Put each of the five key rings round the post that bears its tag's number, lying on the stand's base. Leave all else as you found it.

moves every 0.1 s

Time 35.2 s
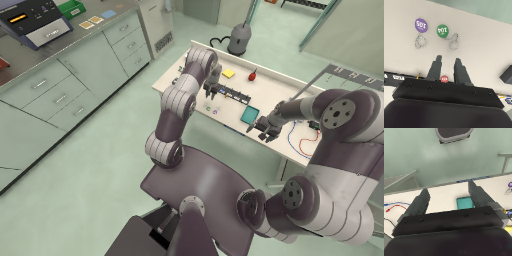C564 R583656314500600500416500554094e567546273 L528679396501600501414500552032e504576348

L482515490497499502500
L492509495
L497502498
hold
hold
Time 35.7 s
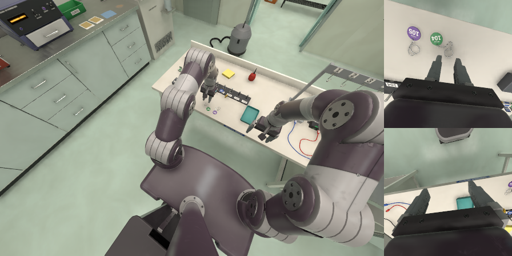C564 R583657314500600500416500554094e567546273 L525683394500600500414500551032e503577349

L500507498
L499515498
L499517499
L500514499
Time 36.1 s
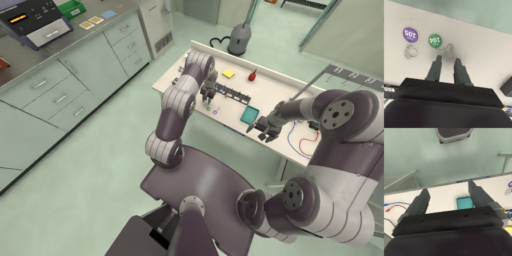C564 R583657314500600500416500554094e567546273 L525687394500600499414500551032e504580351

L500510498
L500506499
hold
hold
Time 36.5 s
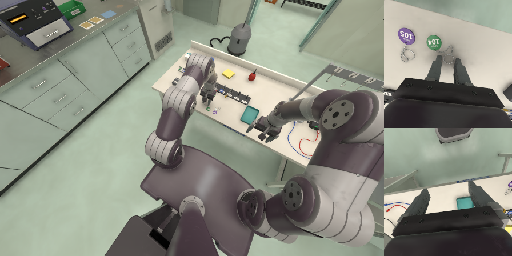C564 R583657314500600500416500554094e567546273 L525691394500600500414500551032e504582352

hold
L500501499500500500497
hold
L500501499500500500497
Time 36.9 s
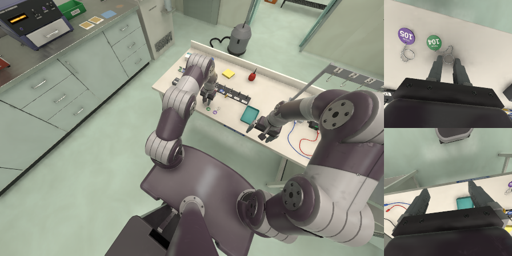C564 R583657315500600500416500554094e567546273 L525691394500600500414500551026e504582352

hold
L499500499500500500497
hold
L499500499500500500497
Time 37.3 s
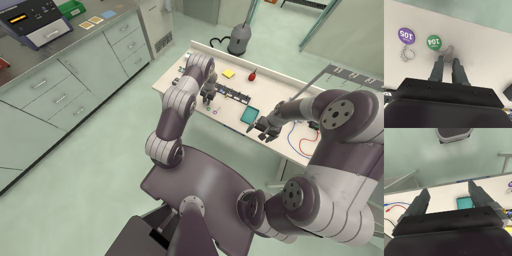C564 R583657314500600500416500554094e567546273 L525691394500600500414500551024e504582351

hold
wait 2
L500490499500500500497
L500477499
L500459500
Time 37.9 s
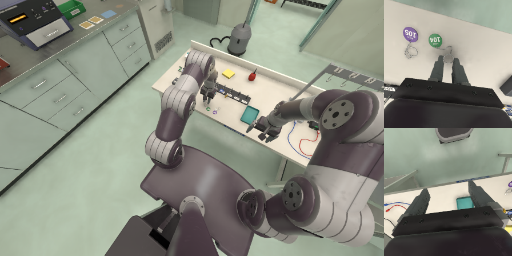C564 R583657314500600500416500554094e567546273 L525685394500600500414500551024e504579350

L501449499
L507447500501500499500
L515451501503501498500
L526463503506502497500
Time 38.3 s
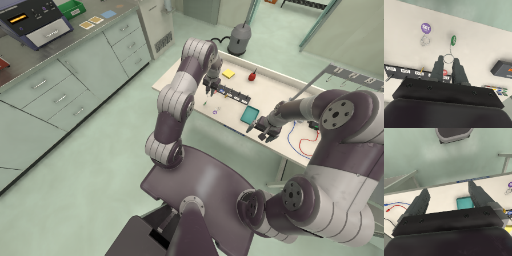C564 R583657314500600500416500554094e567546273 L529664395502600504415500552024e502566344

L537476504509503495500
L548489506511503493500
L555496508512504491500
L558499508513504490500
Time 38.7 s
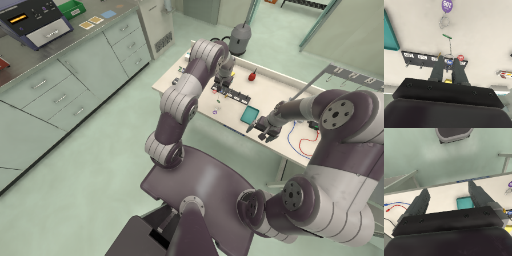C564 R583657314500600500416500554094e567546273 L549660397513597519417500556024e508564339

L557500507513504490500
L551506506511504490500
L543512505509503491500
L532519504507502493500
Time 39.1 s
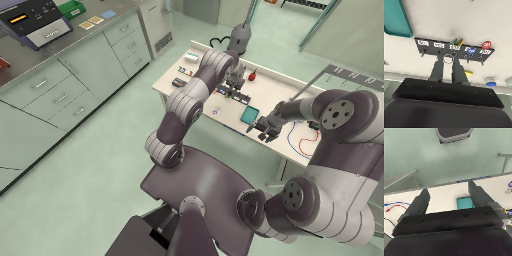C564 R583657314500600500416500554094e567546273 L570664400526591531420502560024e516571338

L523523504505502494500
L518520507
L518513512
L522509518
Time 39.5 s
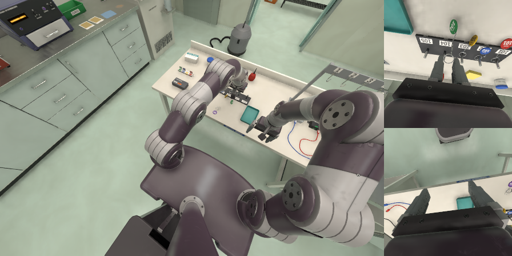C564 R583657314500600500416500554094e567546273 L577671403530590533421503561024e521581340

L525508521
L522507519
L516504514
L508501507
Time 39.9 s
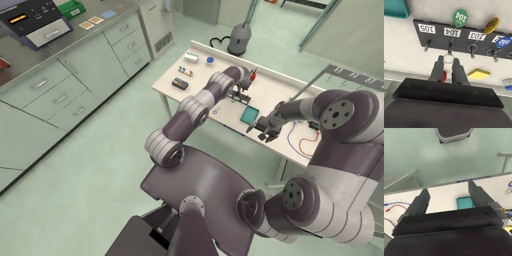C564 R583657314500600500416500554094e566546273 L587673410530590533421503561024e525597343

hold
hold
hold
hold
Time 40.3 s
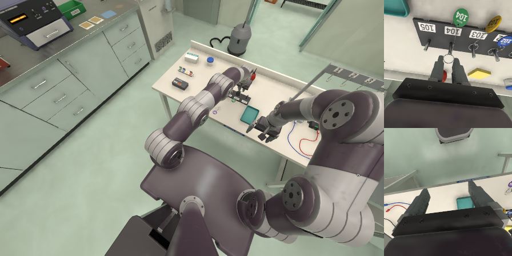C564 R583657314500600500416500554094e567546273 L587674411530589534421503561024e525598343

hold
hold
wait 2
L499504499
L499511499
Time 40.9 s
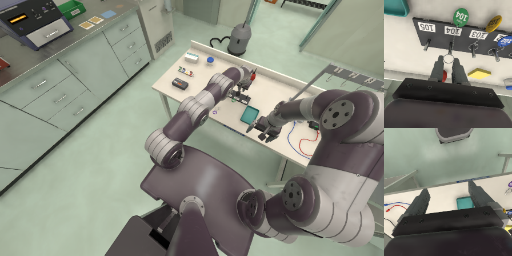C564 R583657314500600500416500554094e567546273 L587674411530589534421503561024e525599343

L499519499
L499523499
L499521499
L499515499500500499508
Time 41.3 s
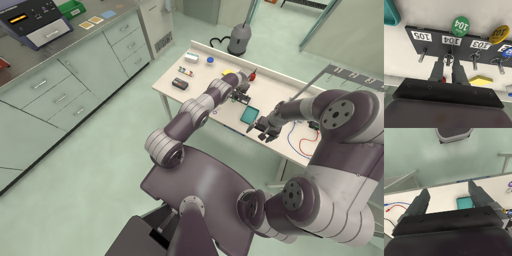C564 R583657314500600500416500554094e567546273 L587683411530589533421503561024e526606344

L499506499
hold
hold
hold
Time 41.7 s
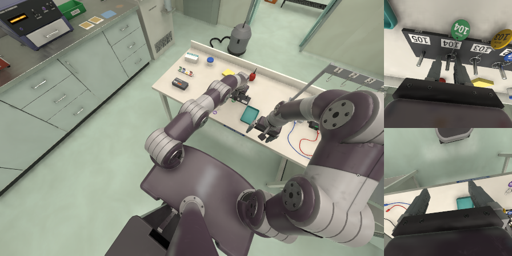C564 R583657314500600500416500554094e567546273 L587685411531589533421504561032e526608344

hold
L499488499
L497476498500499500500
L490469494496491499500
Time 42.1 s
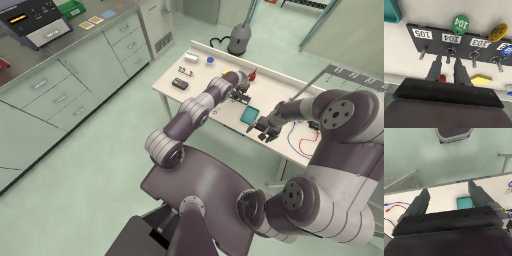C564 R583657314500600500416500554094e567546273 L586679411530589534420505560032e525603344

L482472489491481497500
L474482484486472496500
L468493481483465496500
L466500480483462497500
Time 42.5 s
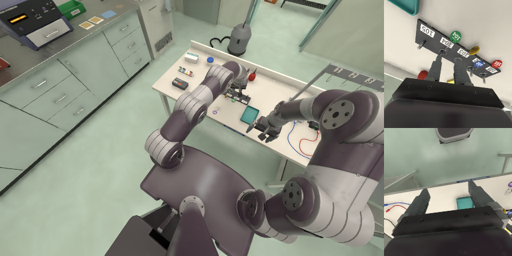C564 R583657314500600500416500554094e567546273 L575673405523594527404518519032e522588343

L466501480484461498500
L465501480485460498500
L465501480486460499500
L465501480486460500500
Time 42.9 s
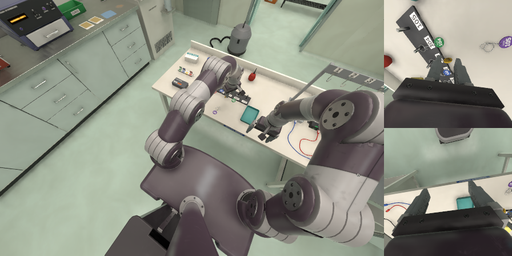C564 R583657314500600500416500554094e567546273 L562674397513598517410519461032e518580342

L465501480487459501500
L465501480488459502500
L466503479489460503500
L464509478490462504500
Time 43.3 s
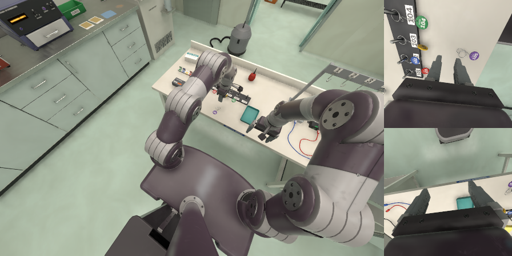C564 R583657314500600500416500554094e567546273 L547675389505600506447507416032e514575342

L464515479492466505500
L472517484495478503500
L482516489497490502500
L491509494
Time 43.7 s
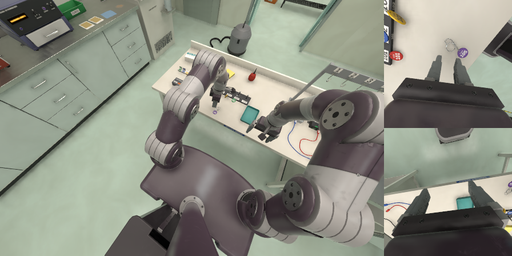C564 R583657314500600500416500554094e567546273 L537682384500600500471500404032e511575343

hold
hold
L500499499
L500501500
L501507502
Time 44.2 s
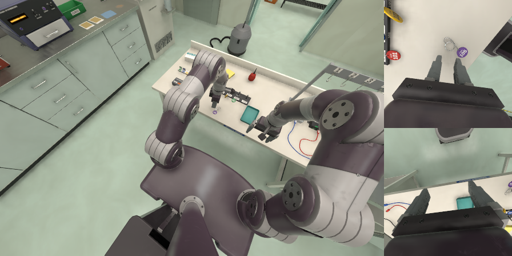C564 R583657314500600500416500554094e567546273 L537683384500600500471500404032e511575344

L501513504
L501516503
L500515501
L501510499
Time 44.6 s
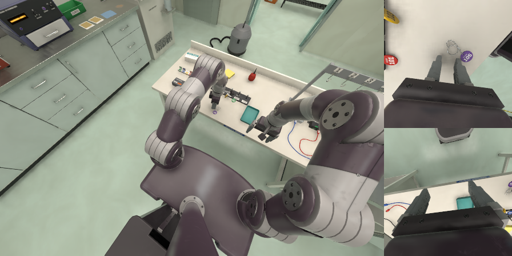C564 R583657314500600500416500554094e567546273 L537689385499600499471499404032e512581346

L502506498
L504502496
L506501494
L509501493
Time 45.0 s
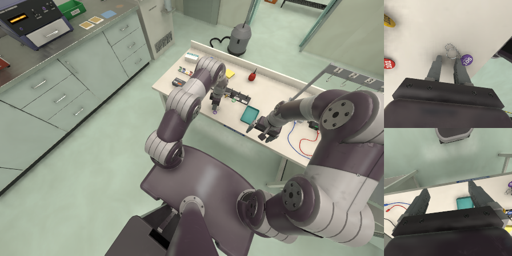C564 R583657314500600500416500554094e567546273 L539691385500600500471500404032e513582346

L509501494
L507501496500500500497
hold
hold
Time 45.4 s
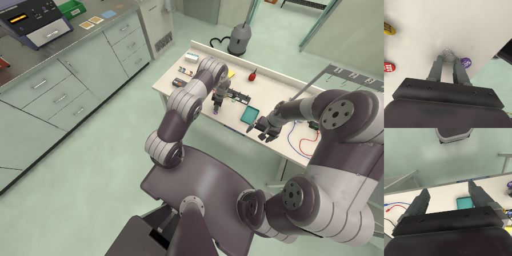C564 R583657315500600500416500554094e567546273 L542691383499600500472500404029e515582345

L500501498499501499497
hold
L500501498500500500497
hold
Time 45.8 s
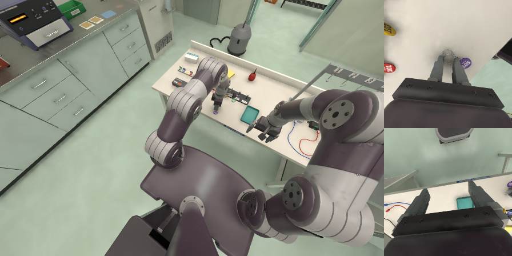C564 R583657314500600500416500554094e567546273 L542691383500600500471500404025e514582345

L500501498499500500497
hold
hold
L500501498500501500497
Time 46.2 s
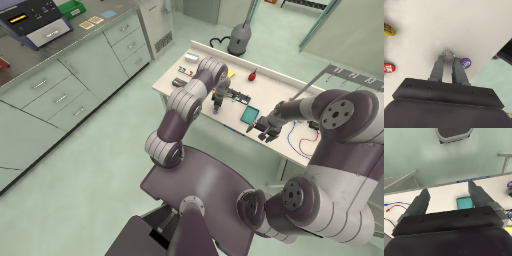C564 R583657314500600500416500554094e567546273 L542691383500600500471500404024e514582345

hold
hold
L499490498
L499477498
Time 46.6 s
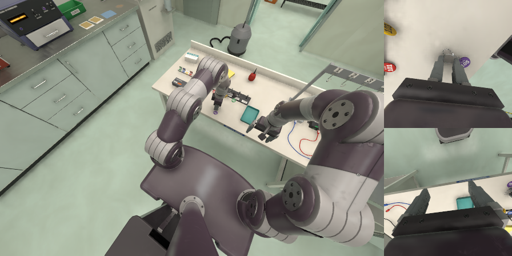C564 R583657314500600500416500554094e567546273 L541688383500600500471500404024e514581344

L500459500
L500449499
L504446500501505500500
L509451501502511499500
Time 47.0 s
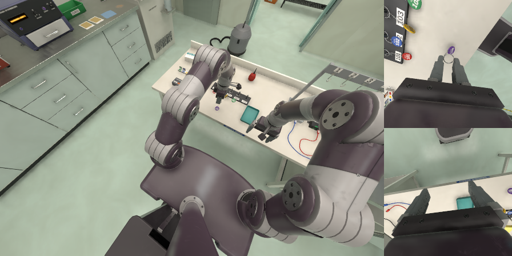C564 R583657314500600500416500554094e567546273 L543669383501600502466502406024e511568340

L515464501503519498500
L520476502505526497500
L526487503508533497500
L531495503510538497500
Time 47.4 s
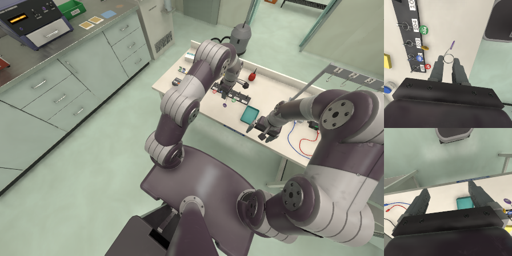C564 R583657314500600500416500554094e567546273 L550660384506600508437510423024e512563335

L532499503511540497500
L532499503512540497500
L532499503513540498500
L532499503514540499500
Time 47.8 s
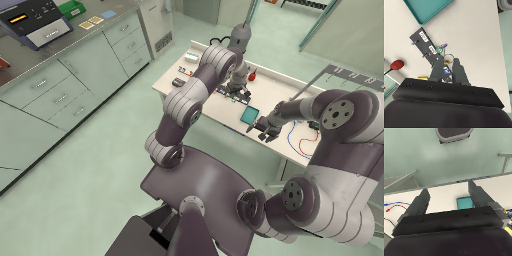C564 R583657314500600500416500554094e567546273 L564660385516597518406521473024e516565333

L533499504516540500500
L533499503517540501500
L532499503517539502500
L532500503518537502500
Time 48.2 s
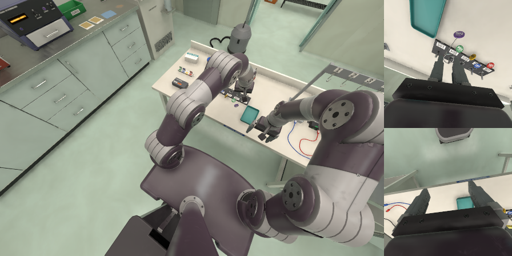C564 R583657314500600500416500554094e567546273 L580660387529591528410517540024e520568331

L528506503517533502500
L524512503515527502500
L517519502511520502500
L512523502508514501500
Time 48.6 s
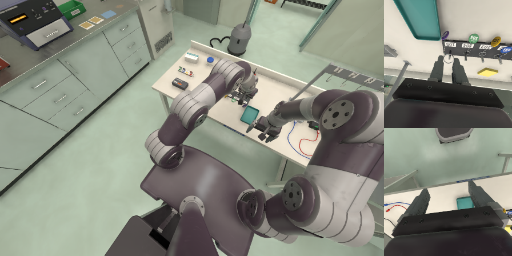C564 R583657314500600500416500554094e567546273 L589666388537587533430503571024e525574331

L510519508
L512513517502502500500
L515508525
L518507529501499500500
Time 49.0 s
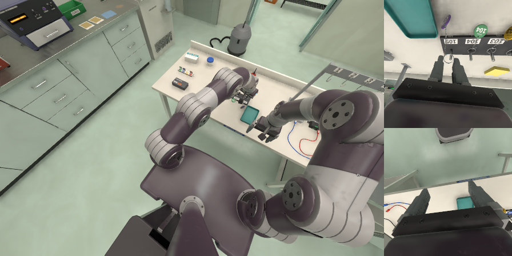C564 R583657314500600500416500554094e567546273 L595672396538586534433500574024e528586335

L516505526
L511503520
L505500511
L501499503
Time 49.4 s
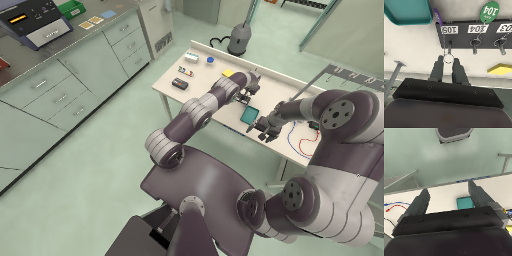C564 R583657314500600500416500554094e566546273 L600673402538586534432500574024e530599338

hold
hold
hold
hold
hold
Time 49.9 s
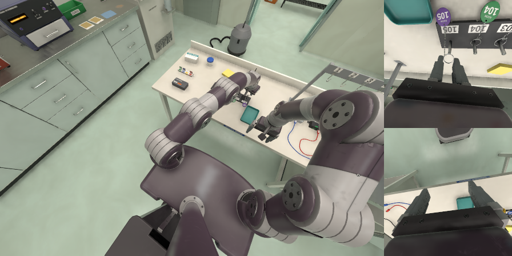C564 R583657314500600500416500554094e567546273 L600673402538586535432500574024e530599338

hold
hold
L499504500
L499511500
L499519500
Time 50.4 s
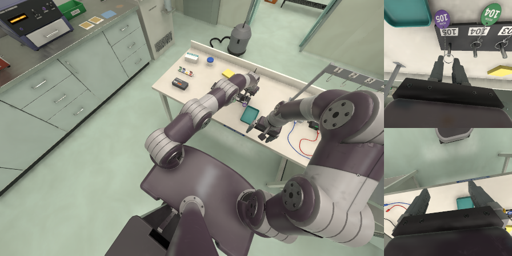C564 R583657314500600500416500554094e567546273 L600677403538586535432500574024e530601339

L499523499
L499520499
L499514499501500500508
L499506499
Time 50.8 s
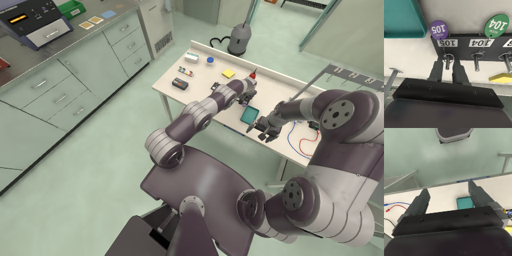C564 R583657314500600500416500554094e567546273 L600685403538586535432500573032e530609339

hold
hold
hold
hold
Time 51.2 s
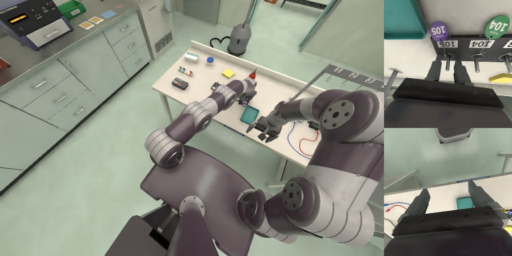C564 R583657314500600500416500554094e567546273 L600685403538586535432499574032e530609339

hold
L499489499
L498477498499500500506
L494463494498500502500
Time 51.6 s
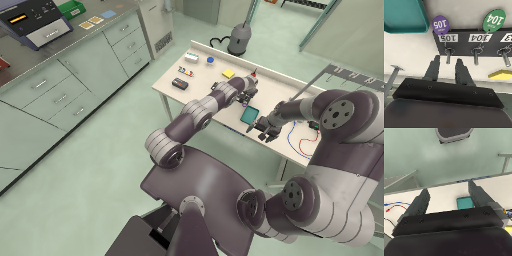C564 R583657314500600500416500554094e566546273 L599679402537586535432500573038e530605339

L487457488496500504513
L478454479493500507500
L471456472490500510513
L468459469489500512500
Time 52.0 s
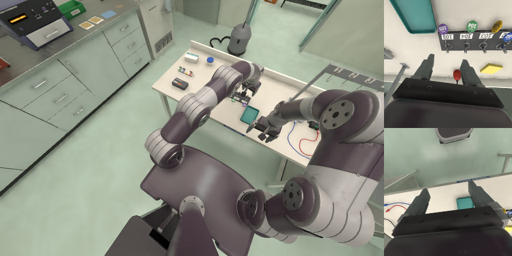C564 R583657314500600500416500554094e567546273 L590661394528592526432500574064e527584336

L469462471489500512505
L476472478491500509500
L484481485493500507500
L492491492
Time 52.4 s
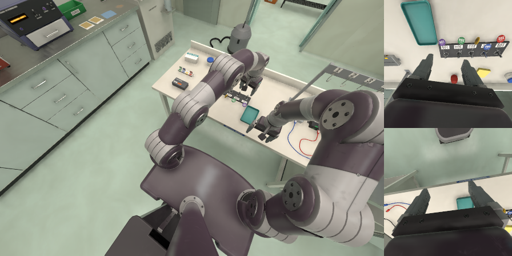C564 R583657314500600500416500554094e567546273 L582650386517597516432500574069e524572333

L497497496
L499499498
hold
hold
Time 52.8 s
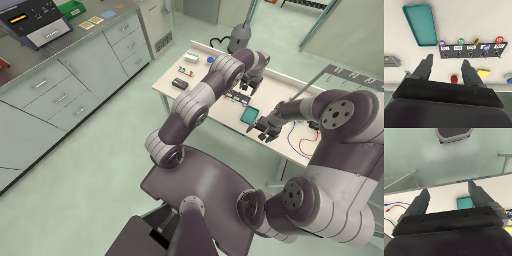C564 R583657314500600500416500554094e567546273 L581650386516597515432500574069e524571333

hold
hold
hold
hold
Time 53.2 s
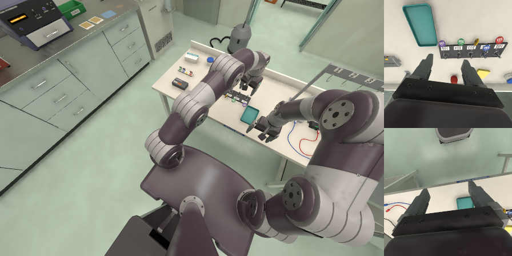C564 R583657314500600500416500554094e567546273 L581650386516597515432500574069e524571333

done
